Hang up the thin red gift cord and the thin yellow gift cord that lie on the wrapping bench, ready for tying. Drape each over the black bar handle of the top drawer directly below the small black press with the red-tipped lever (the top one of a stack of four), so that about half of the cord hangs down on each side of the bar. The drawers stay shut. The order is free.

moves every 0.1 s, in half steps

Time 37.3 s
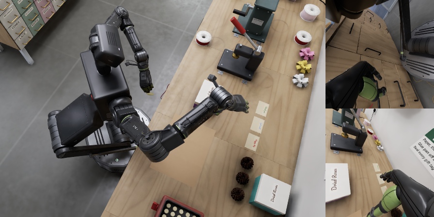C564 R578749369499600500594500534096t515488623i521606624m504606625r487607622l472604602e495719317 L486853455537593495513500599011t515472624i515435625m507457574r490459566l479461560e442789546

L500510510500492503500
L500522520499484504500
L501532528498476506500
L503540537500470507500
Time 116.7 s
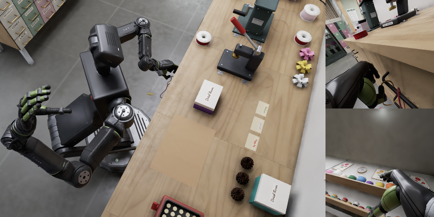C564 R427660330597482518481402504096t515488623i521606624m504606625r487607622l472604602e420758302 L522823461535593488425520437011t518472607i517434608m506456574r490460566l478461559e476791526

hold
hold
hold
hold
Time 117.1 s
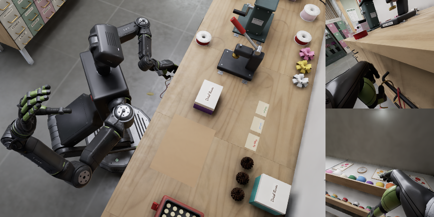C564 R427660330597482518481402504096t515488623i521606624m504606625r487607622l472604602e420758302 L522823461535593488425520437011t518472607i517434608m506456574r490460566l478461559e476791526

hold
hold
hold
hold
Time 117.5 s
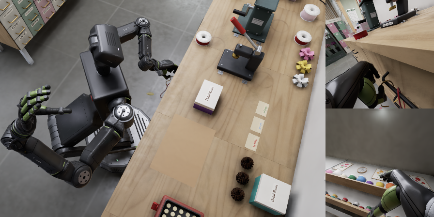C564 R427660330597482518481402504096t515488623i521606624m504606625r487607622l472604602e420758302 L522823461535593488425520437011t518472607i517434608m506456574r490460566l478461559e476791526

hold
hold
hold
hold
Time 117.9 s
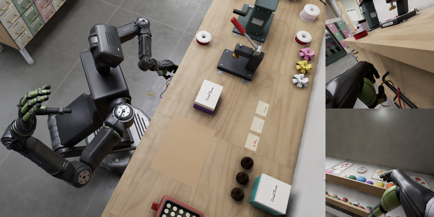C564 R427660330597482518481402504096t515488623i521606624m504606625r487607622l472604602e420758302 L522823461535593488425520437011t518472607i517434608m506456574r490460566l478461559e476791526

hold
L497486508e500486503
L492474514
L491470516
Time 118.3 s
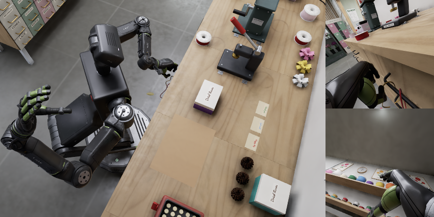C564 R427660330597482518481402504096t515488623i521606624m504606625r487607622l472604602e420758301 L521820462535593488425520437011t518472607i517434608m506456574r490460566l478461559e476788528

L493474512
L498484509
hold
L500500503
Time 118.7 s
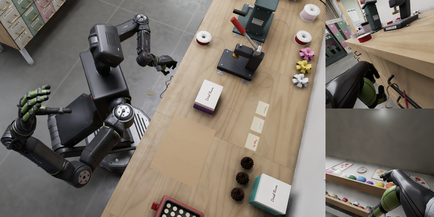C564 R427660330597482518480402504096t515488623i521606624m504606625r487607622l472604602e420758301 L520816464535593488425520437011t518472607i517434608m506456574r490460566l478461559e475787529

hold
L500500503t499506500i499495500
L501496513503510500500t497515504i497483506
L501494526506520499500t497517508i498483508
L500490537507528498500
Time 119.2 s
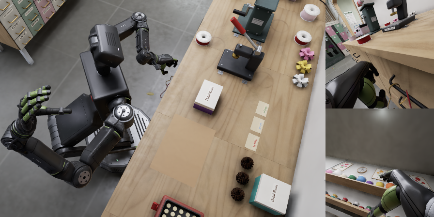C564 R427660330597482518481402504096t515488623i521606624m504606625r487607622l472604602e420758301 L520816466534593487421522443031t516485611i515420614m506456574r490460566l478461559e470785533

L502488541510534497500
L502490541510536497500t499502502i500499501e411466556
L500492537510536497500e410470548
L496492532508536496500t501501500e410476538
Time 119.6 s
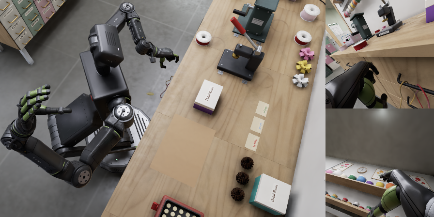C564 R427660331597482518480402504096t515488623i521606624m504606625r487607622l472604602e420758301 L520814474533593486410526464039t514490615i515416616m506456574r490460566l478461559e452779545

L495492526508536496500e415478531
L494492525510536497500
L495494524510538497500
L496496522510538497500
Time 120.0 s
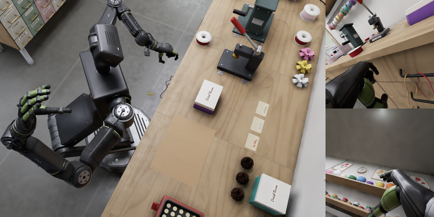C564 R427660331597482518480402504096t515488623i521606624m504606625r487607622l472604602e420758301 L518812480531594483405530495040t515491615i515416616m506456574r490460566l478461559e435774550

L495496521510536497500
L494494518508536496500
L496496519508536496500
L496496519510536497500
